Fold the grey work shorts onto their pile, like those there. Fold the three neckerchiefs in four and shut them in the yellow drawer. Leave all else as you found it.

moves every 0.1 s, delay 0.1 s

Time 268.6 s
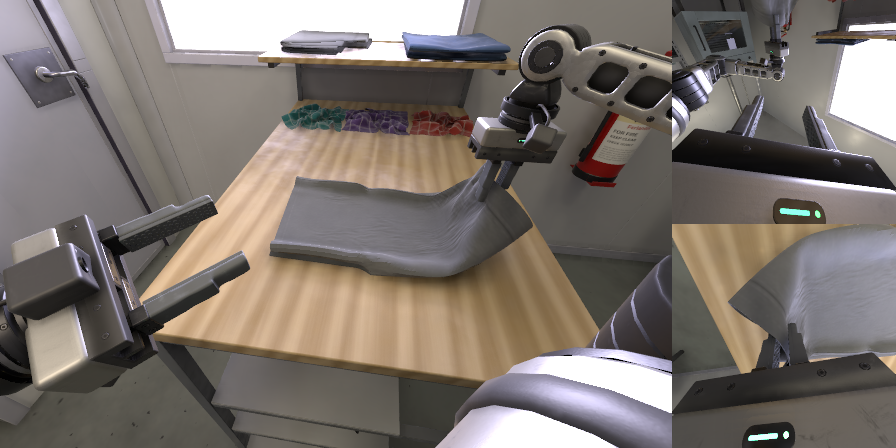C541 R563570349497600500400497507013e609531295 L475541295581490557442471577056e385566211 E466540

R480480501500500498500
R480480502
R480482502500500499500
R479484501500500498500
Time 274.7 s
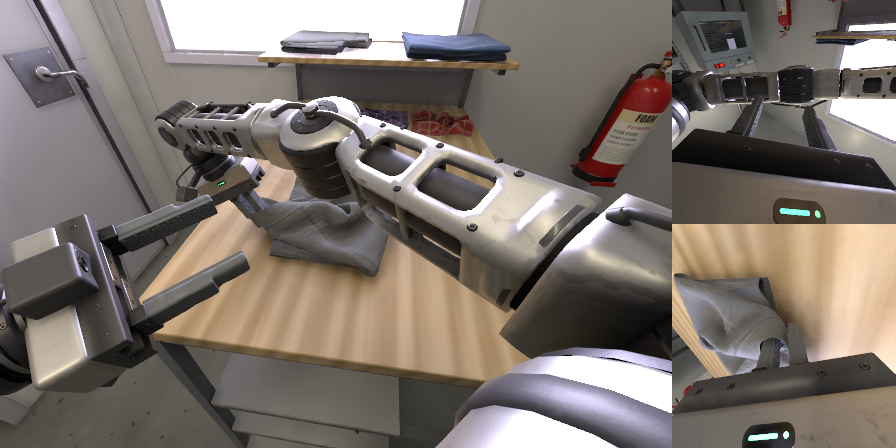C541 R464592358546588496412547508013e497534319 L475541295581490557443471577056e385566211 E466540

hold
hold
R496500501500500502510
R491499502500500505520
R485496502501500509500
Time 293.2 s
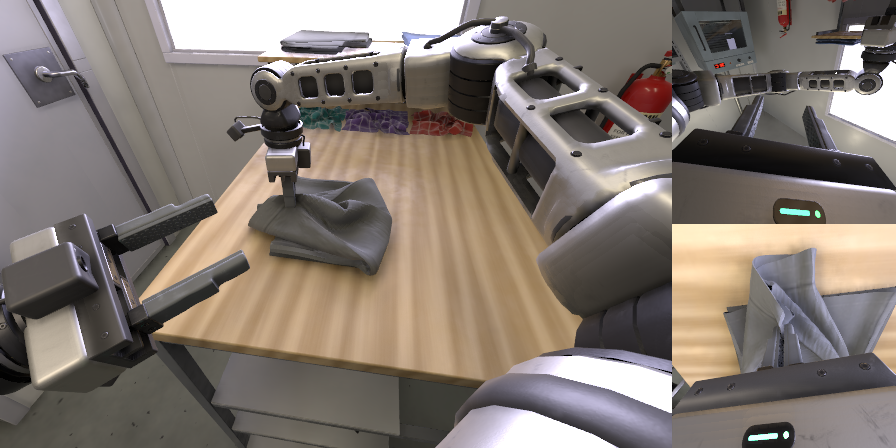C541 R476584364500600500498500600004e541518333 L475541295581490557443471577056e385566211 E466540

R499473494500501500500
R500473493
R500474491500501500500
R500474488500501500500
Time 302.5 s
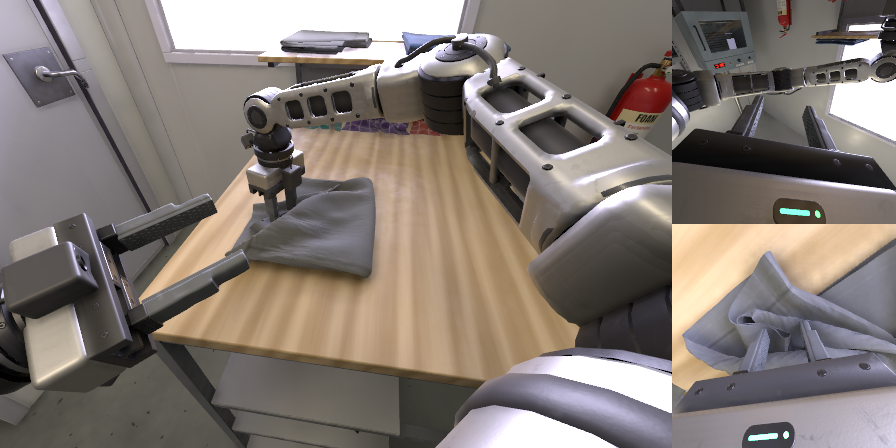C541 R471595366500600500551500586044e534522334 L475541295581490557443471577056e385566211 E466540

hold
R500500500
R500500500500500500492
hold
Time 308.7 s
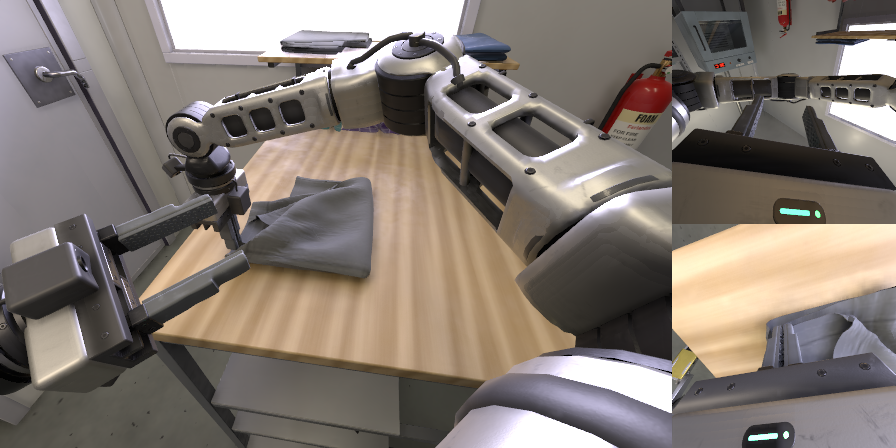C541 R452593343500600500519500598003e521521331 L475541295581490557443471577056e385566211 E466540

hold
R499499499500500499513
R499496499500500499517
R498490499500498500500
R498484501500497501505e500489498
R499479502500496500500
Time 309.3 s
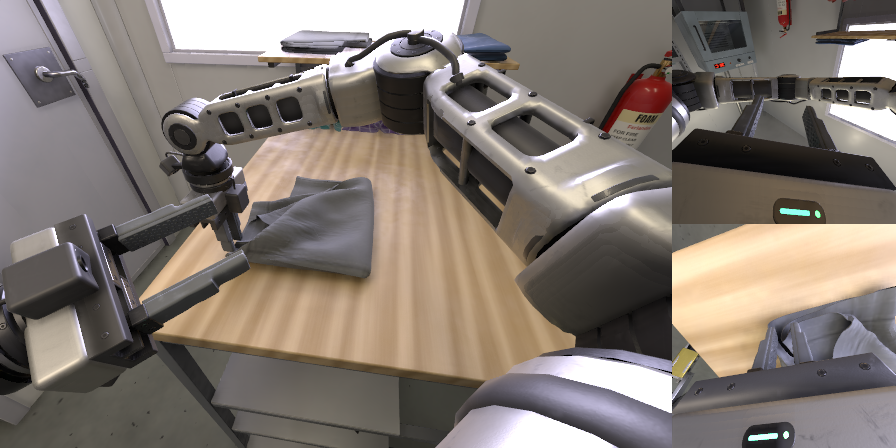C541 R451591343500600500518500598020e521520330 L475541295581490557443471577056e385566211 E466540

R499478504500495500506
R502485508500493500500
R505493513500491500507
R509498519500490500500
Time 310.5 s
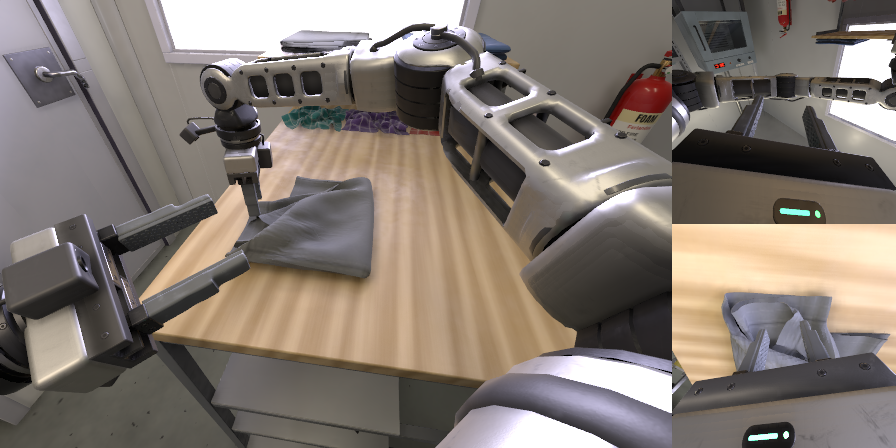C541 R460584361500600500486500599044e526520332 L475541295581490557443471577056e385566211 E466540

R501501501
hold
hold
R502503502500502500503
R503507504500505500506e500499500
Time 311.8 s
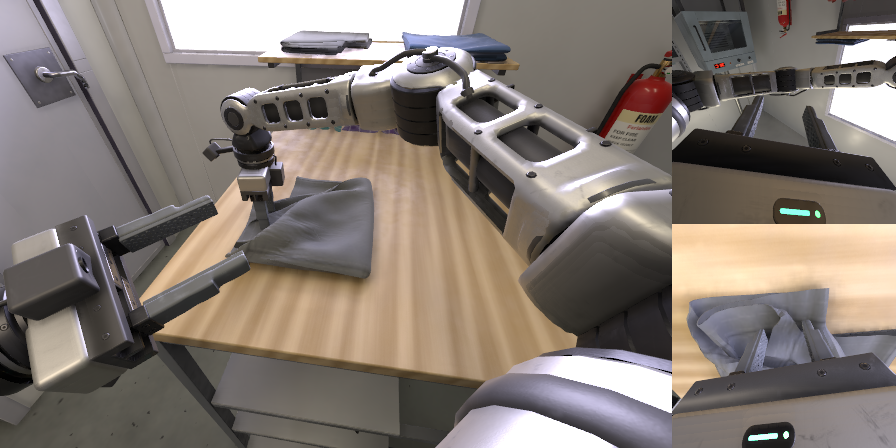C541 R463595365501600500498500600050e526525333 L475541295581490557443471577056e385567211 E466540

hold
hold
R500500500500500500490
R500500500500500500490
hold
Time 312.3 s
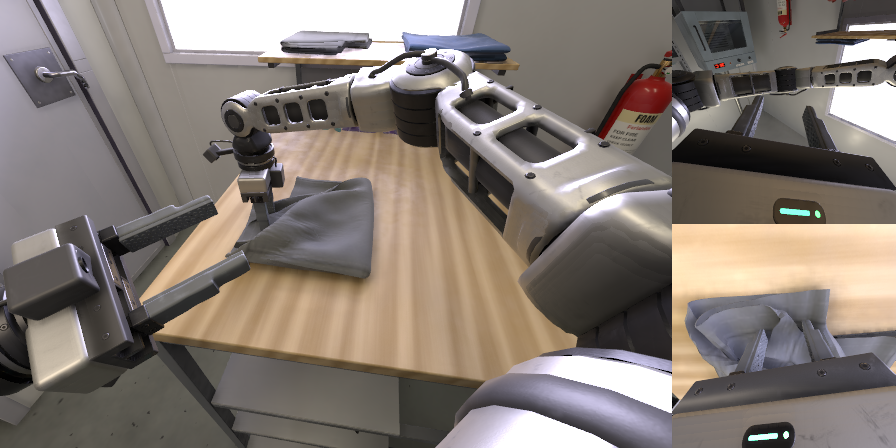C541 R463595364500600500498500600049e526525333 L475541295581490557443471577056e385567211 E466540

hold
R500500500500500500492
hold
hold
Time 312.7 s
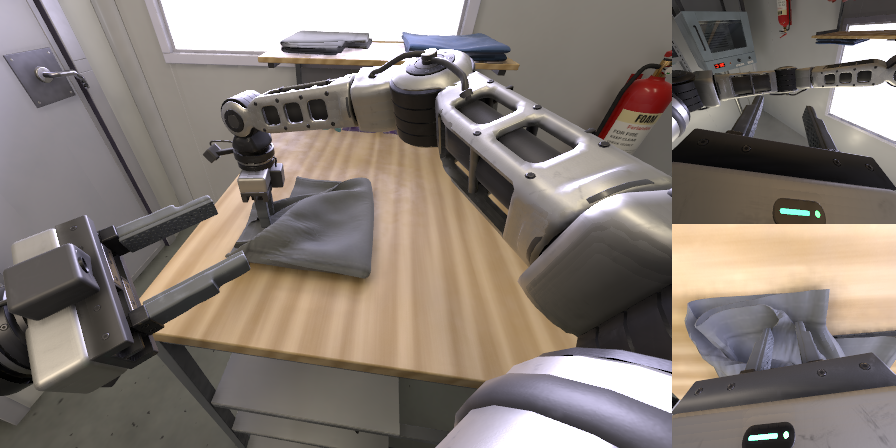C541 R463595364500600500498500600032e526525333 L475541295581490557443471577056e385567211 E466540

hold
R500500500500500500492
hold
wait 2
R500500500500500500492
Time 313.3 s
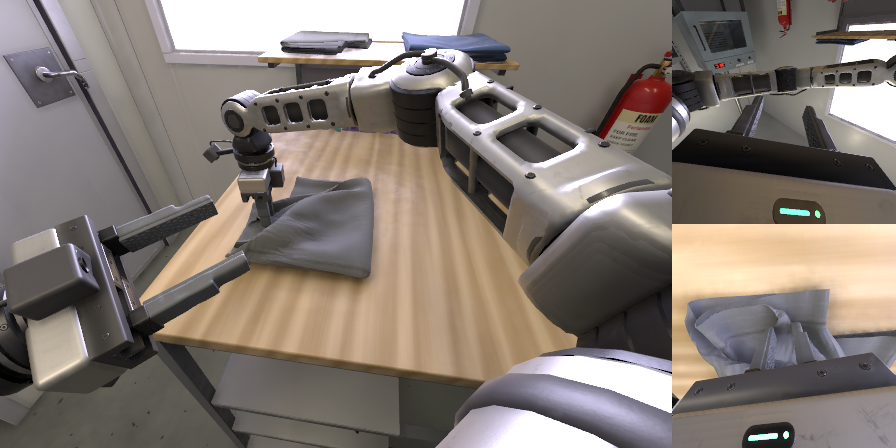C541 R463595364500600500498500600024e526525333 L475541295581490557443471577056e385567211 E466540

hold
hold
hold
R500500500500500500492
hold
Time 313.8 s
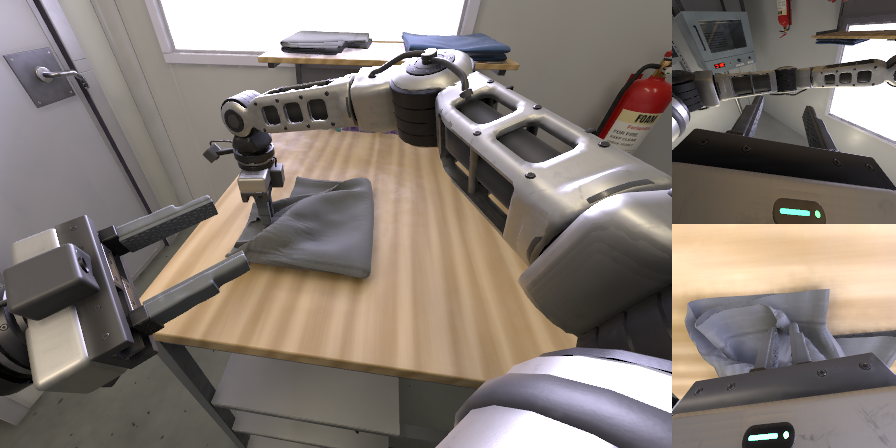C541 R463595364501600500498500600016e526525333 L475541295581490557443471577056e385567211 E466540

hold
hold
R500500500500500501495
hold
R500500500500500500500
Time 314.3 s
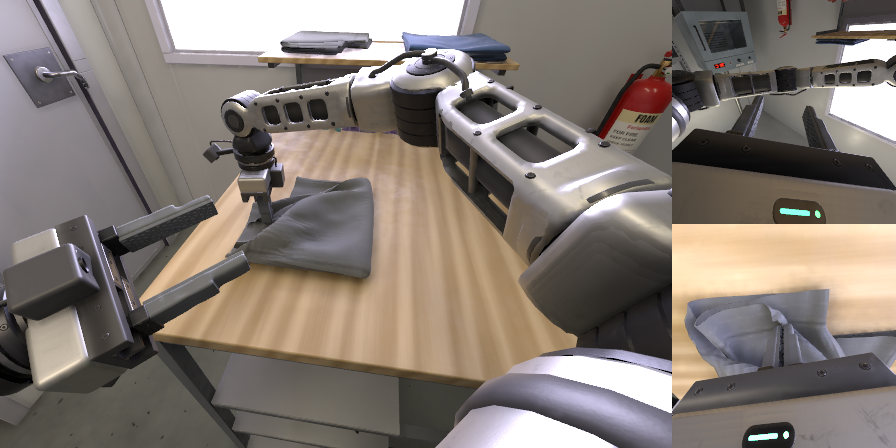C541 R463595365500600500498500600003e526525333 L475541295581490557443471577056e385567211 E466540

hold
hold
hold
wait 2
R500497501
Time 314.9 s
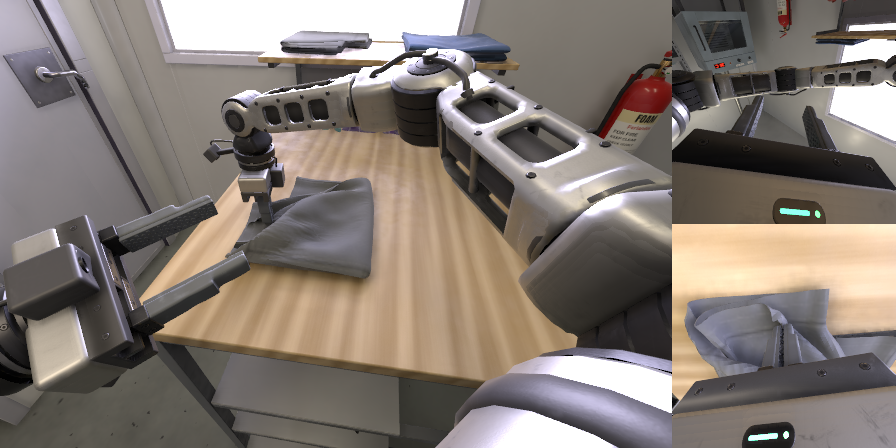C541 R463595365500600500498500600003e526525333 L475541295581490557443471577056e385567211 E466540

R500493501
R499488502
R499485503
R499483503
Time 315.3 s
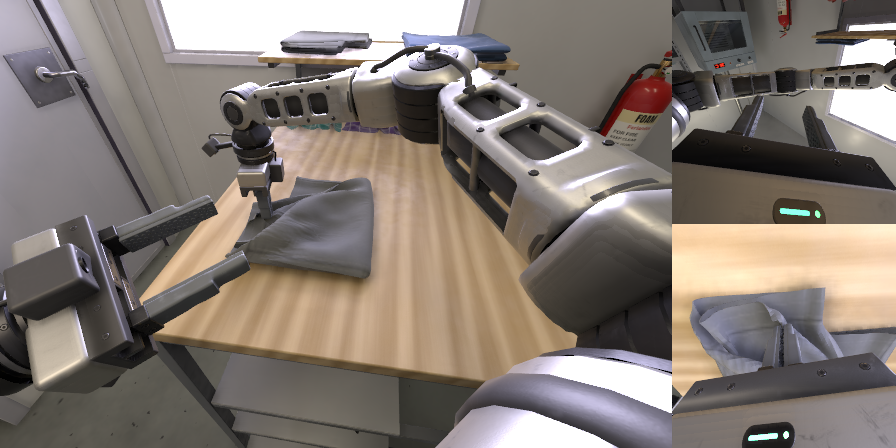C541 R463592365500600500498500600003e526524333 L475541295581490557443471577056e385567211 E466540

R500484502
R500487502
R500491502
R499495501
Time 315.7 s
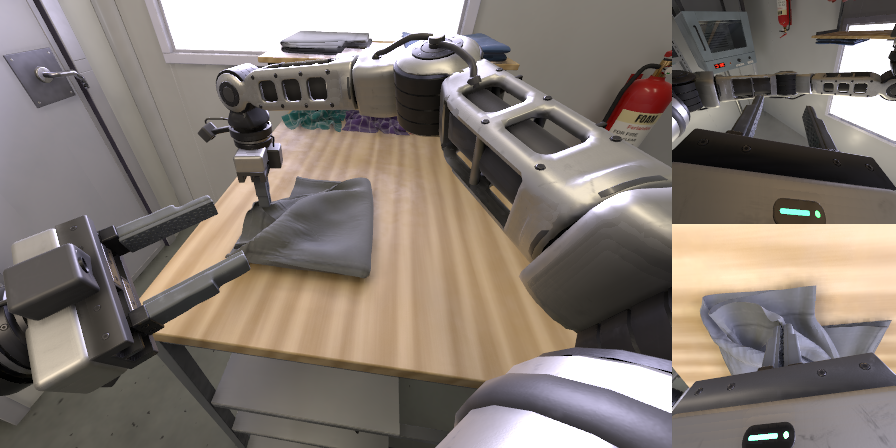C541 R463586366500600500498500600003e526522332 L475541295581490557443471577056e385567211 E466540

hold
R500500500
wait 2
R498500500500499500500
R495500499
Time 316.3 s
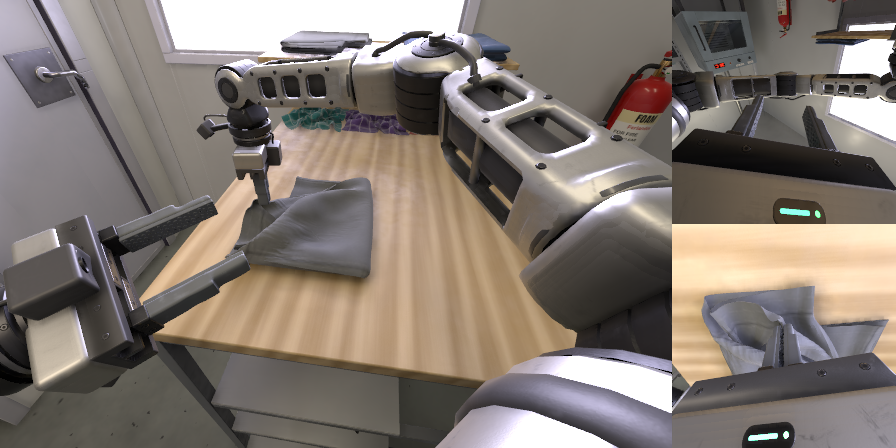C541 R463585366500600500498500600003e526522332 L475541295581490557443471577056e385567211 E466540

R490499497500497500500
R488499497500496500500
R487499497500496500500
R487499497500496500500
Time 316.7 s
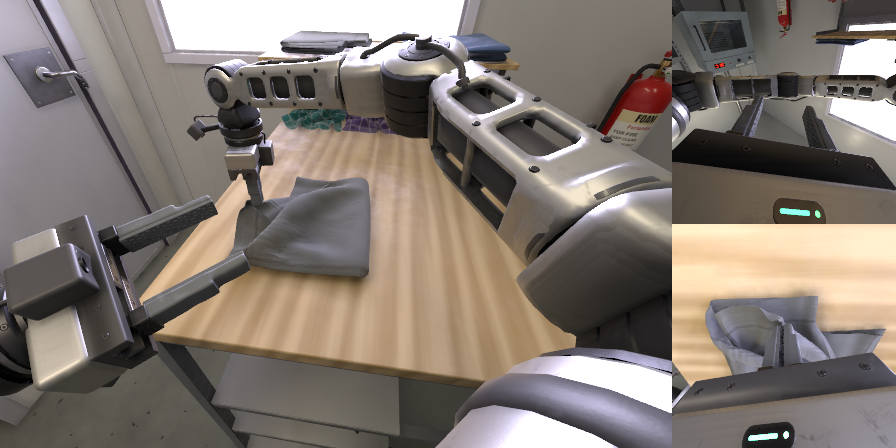C541 R459585365500600500494500600003e522522331 L475541295581490557443471577056e385567211 E466540

R489498498
R493499499500498501500e493496497
R497500499e498497499
hold
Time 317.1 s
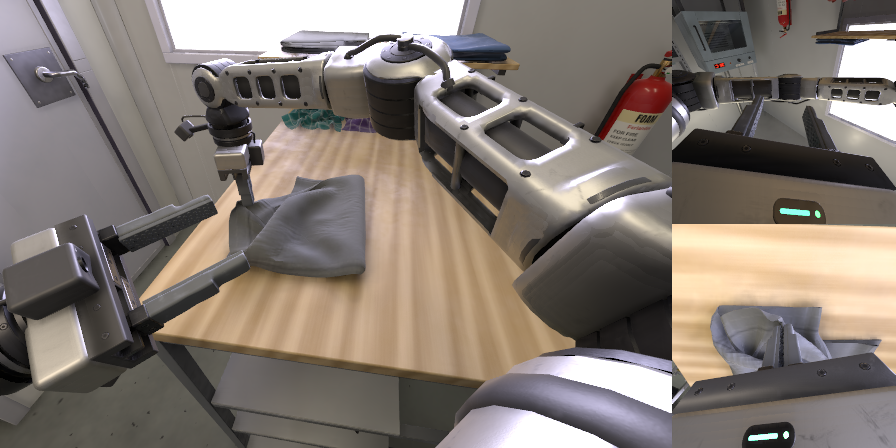C541 R455584365500600500490500599003e518522330 L475541295581490557443471577056e385566211 E466540

hold
hold
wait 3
R502501502500499500500
R504503503
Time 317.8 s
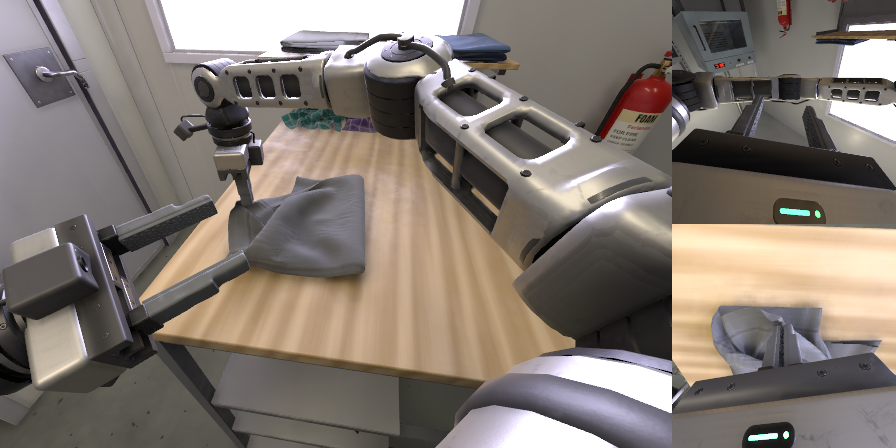C541 R455584365500600500489500599003e518522330 L475541295581490557443471577056e385566211 E466540

R507506504500498500500
R508508505500497500500
R508509505500497500500
R508510504500497500500
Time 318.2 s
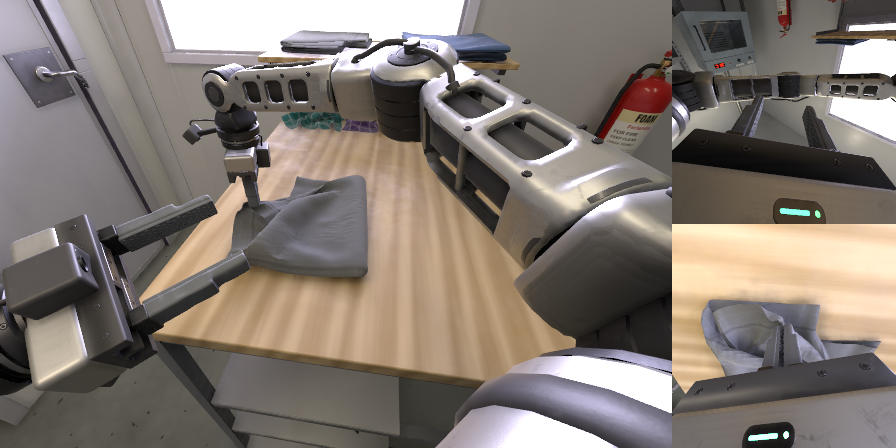C541 R458587367500600500486500599003e520523331 L475541295581490557443471577056e385566211 E466540

R507511504500497500500
R506511504500497500500
R504509502
R503507501501498499500
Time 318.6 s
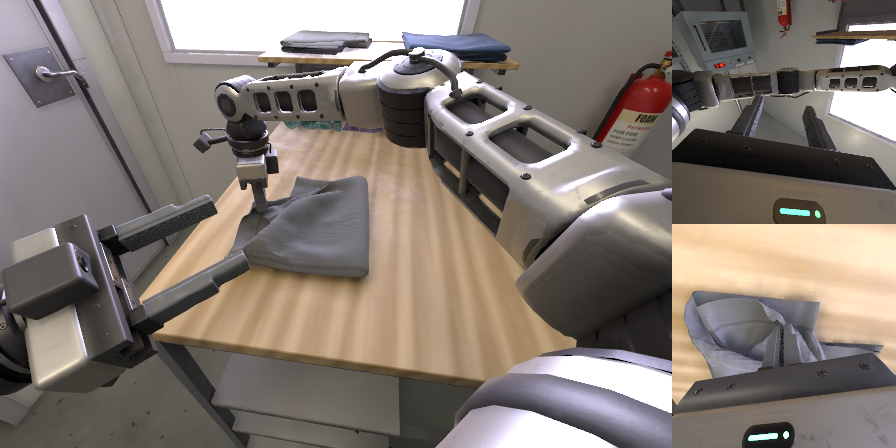C541 R461591368500600500482500598003e522525332 L475541295581490557443471577056e385566211 E466540

R502504500
R500502500500499500500
hold
R500500500
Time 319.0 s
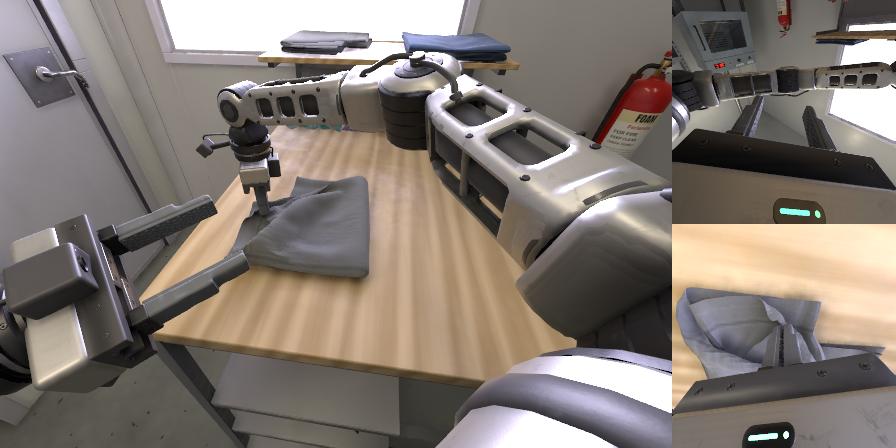C541 R461593368500600500481500598003e523526332 L475541295581490557443471577056e385566211 E466540

hold
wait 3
R500498500500499500518
R500496500500497500525
R499489500500492500500
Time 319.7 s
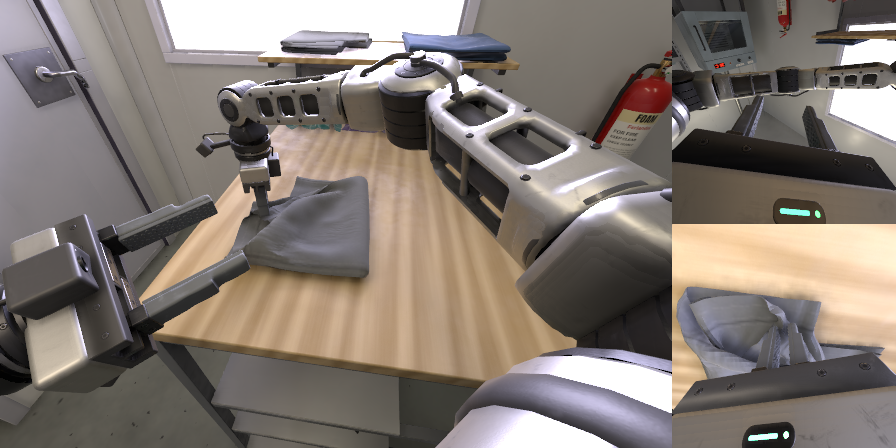C541 R461592368500600500480500598027e523526332 L475541295581490557443471577056e385566211 E466540

R499483499500486500507
R499480499500484500500
R499481499500484500503
R500484498500483500500e500490499
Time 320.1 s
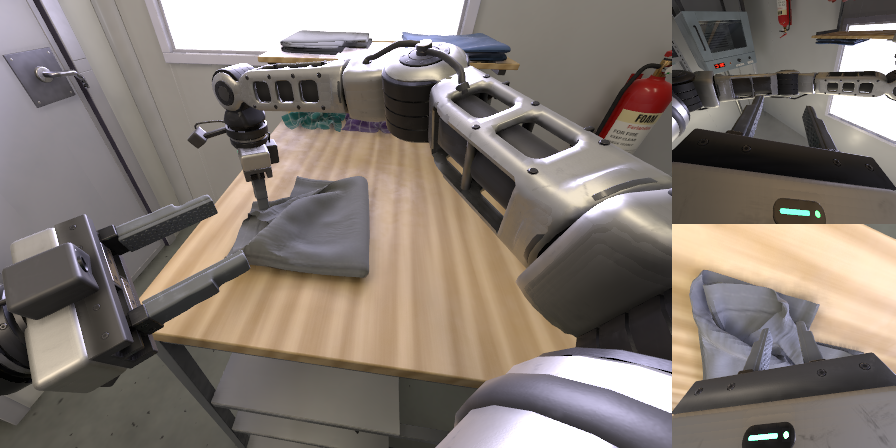C541 R461585368500600500461500592038e523524332 L475541295581490557443471577056e385566211 E466540

R500487497500483500503
R501489495500483500500
R503491494500484500503
R504492494500484500500
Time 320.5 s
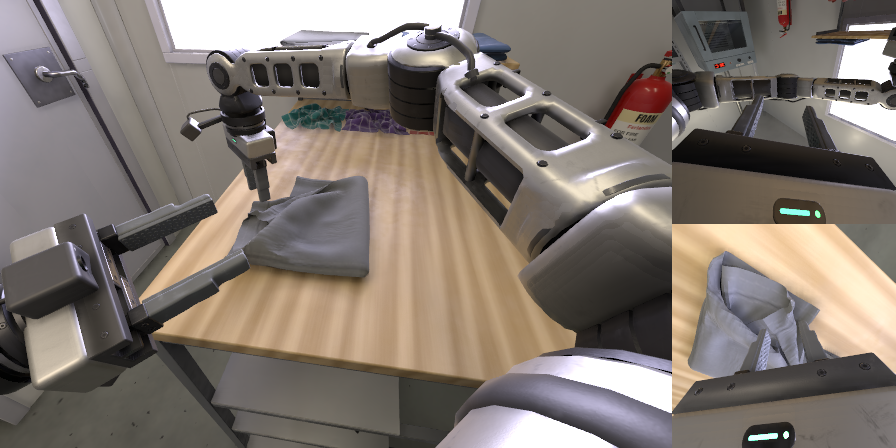C541 R461580366500600500439500579044e524520331 L475541295581490557443471577056e385566211 E466540

R504493493500484500500
R503496493500487500500
R503498495500491500500
R502499497500495500500
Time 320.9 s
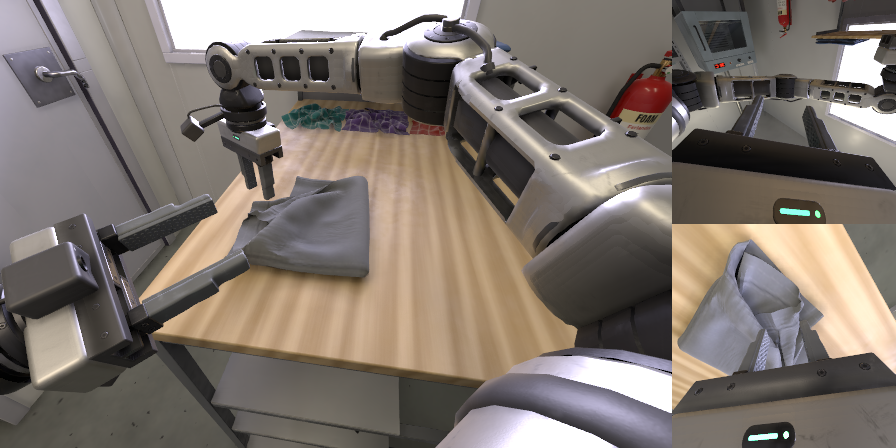C541 R462577363500600500424500565044e527519332 L475541295581490557443471577056e385566211 E466540

hold
hold
hold
R501504500
R502508500500499499495
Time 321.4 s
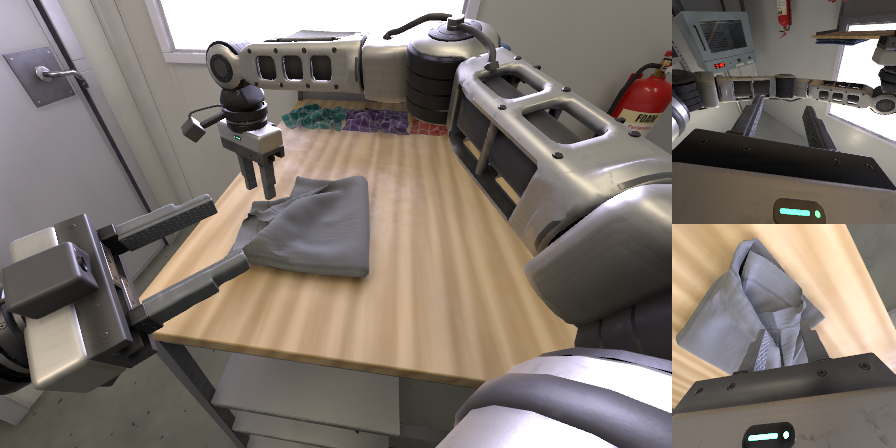C541 R463577363500600500422499563044e528519332 L475541295581490557443471577056e385566211 E466540

R503512500
R503515499500499500496e504503501
R504517499e505502501
R503516499500498500497e503504501
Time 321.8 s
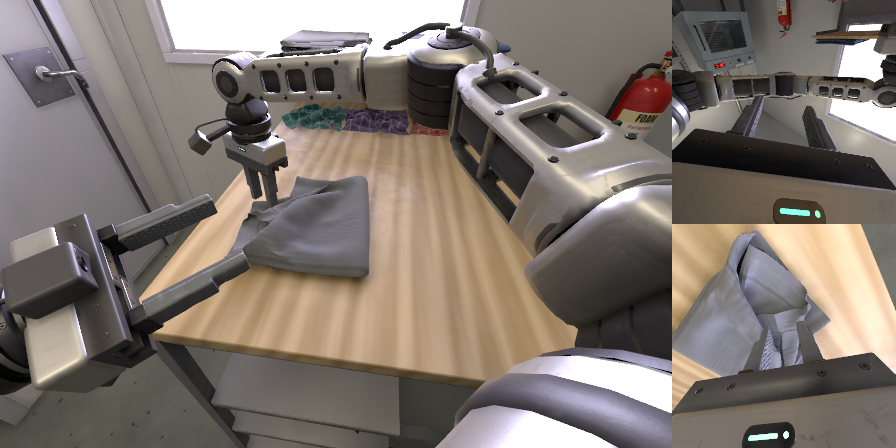C541 R464583363500600500421500562035e529520333 L475541295581490557443471577056e385566211 E466540

R502516499
R502516500
R502517500
R501516499
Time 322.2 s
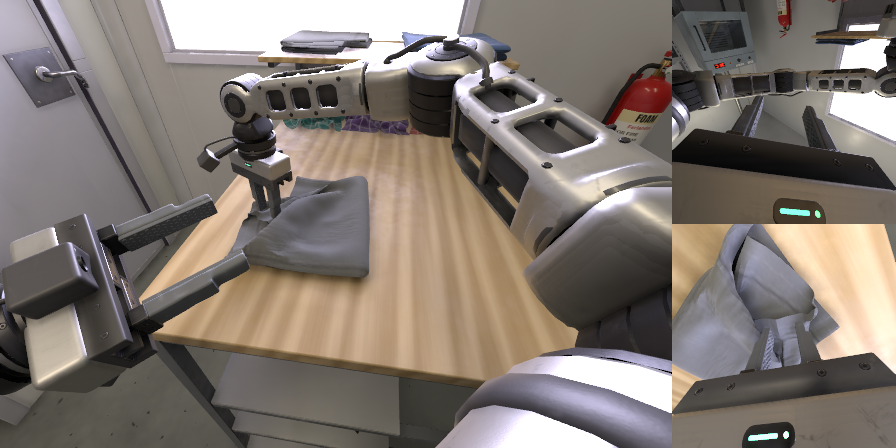C541 R465591362500600500420500560032e530524333 L475541295581490557443471577056e385566211 E466540

R501513499
R501510500
hold
hold
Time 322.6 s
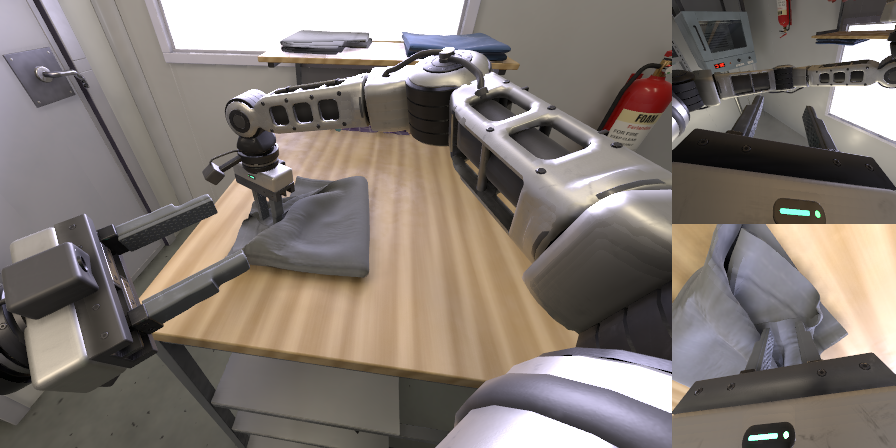C541 R466595362500600500420500560032e530526334 L475541295581490557443471577056e385566211 E466540

hold
R500500499500500500493
hold
R500500500
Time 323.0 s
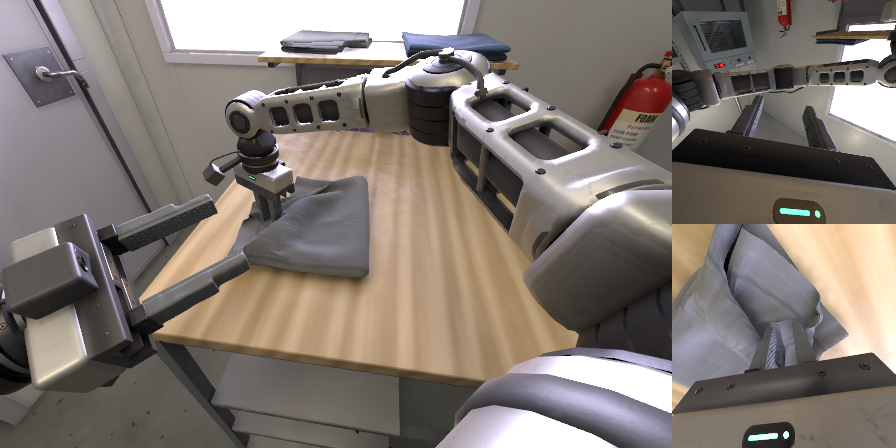C541 R466595362500600500420500560025e530526334 L475541295581490557443471577056e385566211 E466540

hold
R500500500500500500494
hold
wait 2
R500500500500500500493
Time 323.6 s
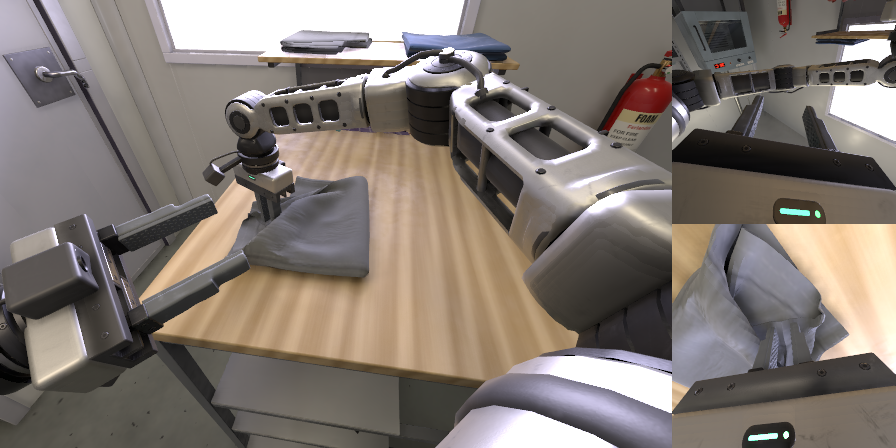C541 R466595362500600500420500560019e530526334 L475541295581490557443471577056e385566211 E466540

hold
hold
hold
R500500500500500500496
hold
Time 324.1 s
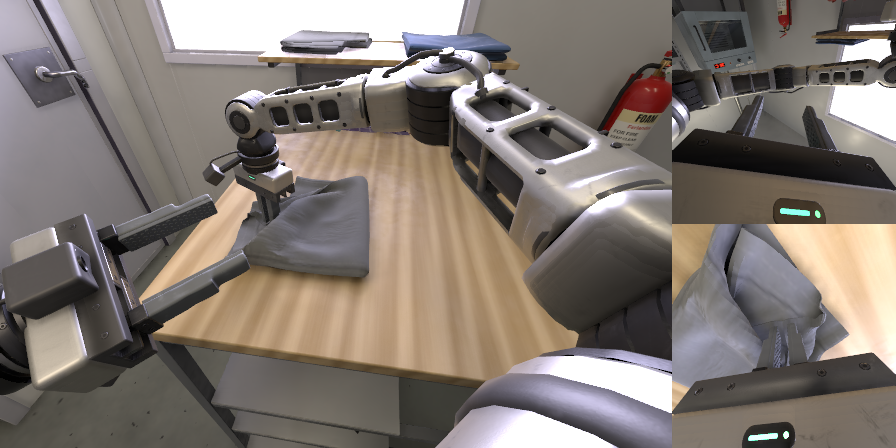C541 R466595362500600500420500560012e530526334 L475541295581490557443471577056e385566211 E466540

hold
hold
R500500500500500500495
hold
hold
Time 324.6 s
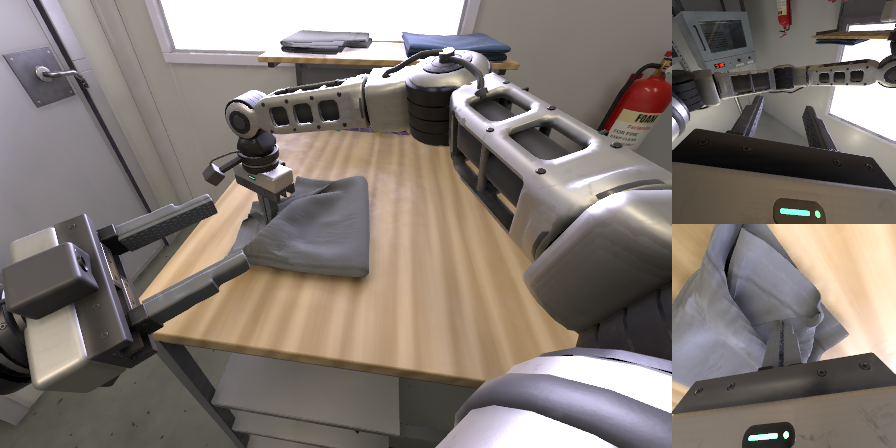C541 R466595362500600500420500560003e530526334 L475541295581490557443471577056e385566211 E466540

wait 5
R498495502
R497489504
R497485504
R497485504
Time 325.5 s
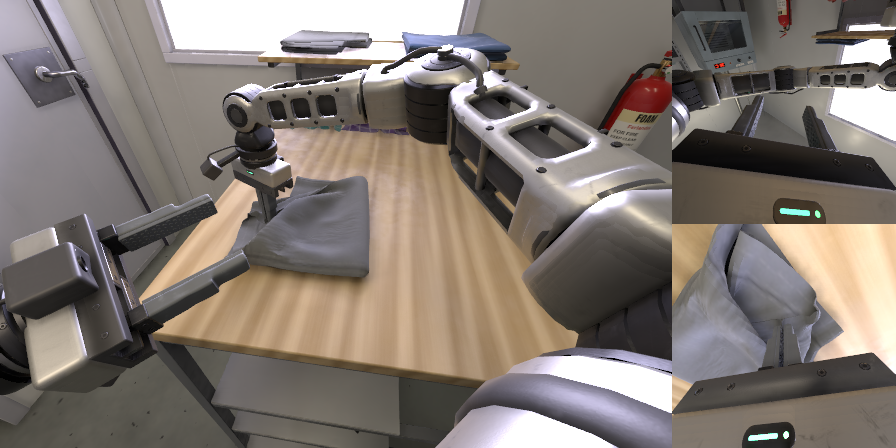C541 R465592363501600500420500561003e530525333 L475541295581490557443471577056e385566211 E466540

R497486504
R498487504
R499492502
hold
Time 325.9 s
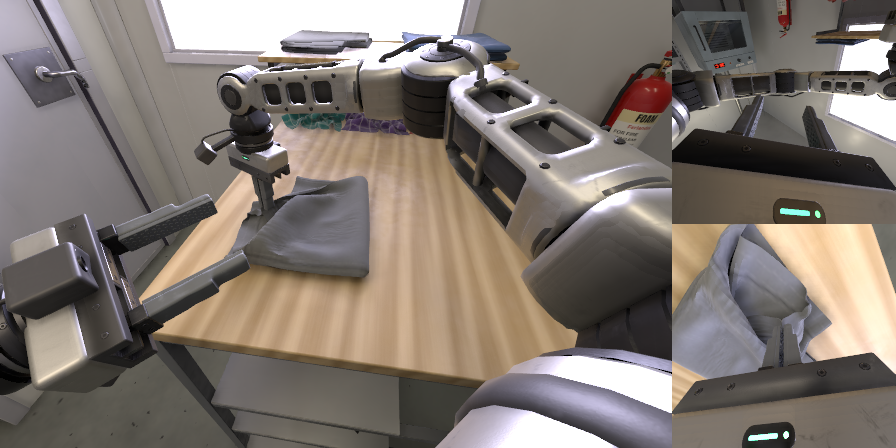C541 R464586365501600500420500560003e528523333 L475541295581490557443471577056e385566211 E466540

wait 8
R499499502500502500500
R498498505500504500500
R497497507500507500500
R496496509500510501500
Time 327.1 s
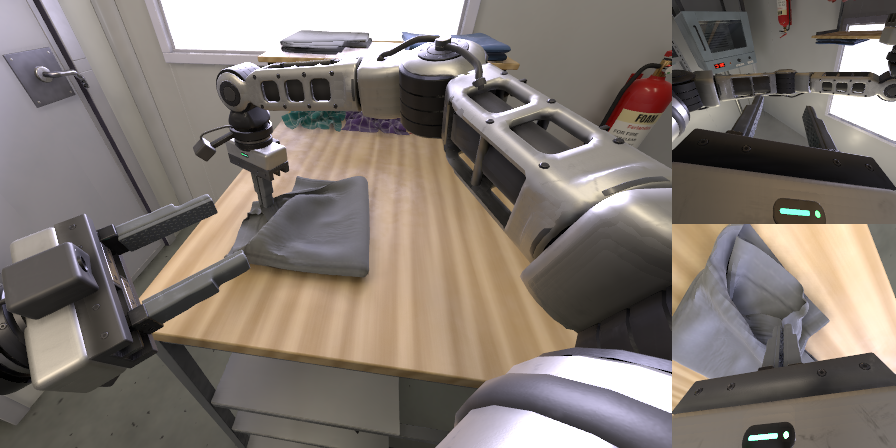C541 R464585366501600500422500563003e527523333 L475541295581490557443471577056e385566211 E466540

R495496510500512501500
R496498511500514500500
R496499512500514499500
R497500512500514500500e486500496
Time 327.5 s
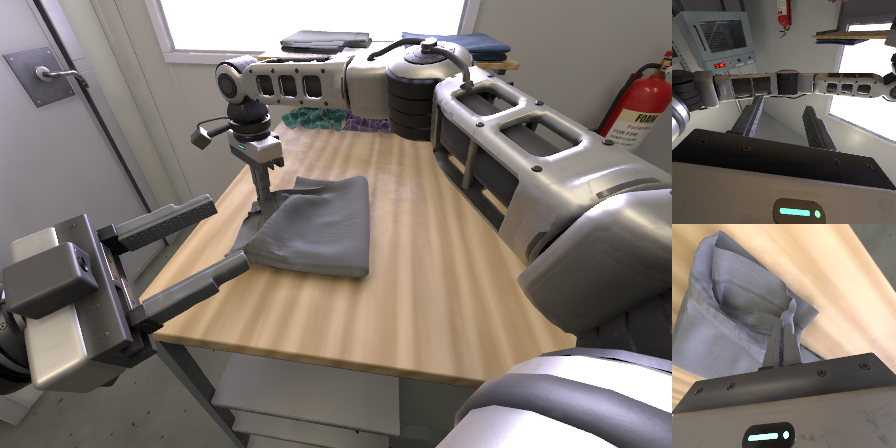C541 R462584370500600500434500575003e523524332 L475541295581490557442471577056e385566211 E466540

R498502511500514500500
R499503511501515500500
R500507511500515500500
R500508511500514500500
